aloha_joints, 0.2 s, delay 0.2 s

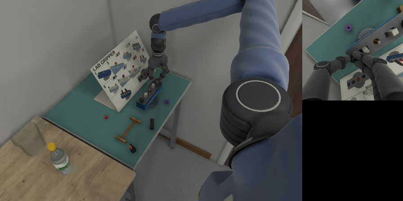R joints 80 114 -109 97 -63 0 56, 222 -916 117, -1 0 -100, 95 30 -1, 9, tips 0 -18 176, 15 9 178, -15 18 178. Torso joints 914. Base. Camera 313 60 1071, -4 -65 -76, -100 5 0
[1.405, 1.984, -1.897, 1.697, -1.097, 0.001, 0.972, 0.06, 0.000, -0.018, 0.176, 0.015, 0.009, 0.178, -0.015, 0.018, 0.178, 0.914, 0.000, 0.000, 0.000]

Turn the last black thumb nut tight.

[1.531, 2.002, -1.955, 1.689, -1.153, -0.040, 1.760, 0.00, 0.000, -0.013, 0.175, 0.015, 0.007, 0.177, -0.015, 0.014, 0.177, 0.916, 0.000, 0.000, 0.000]
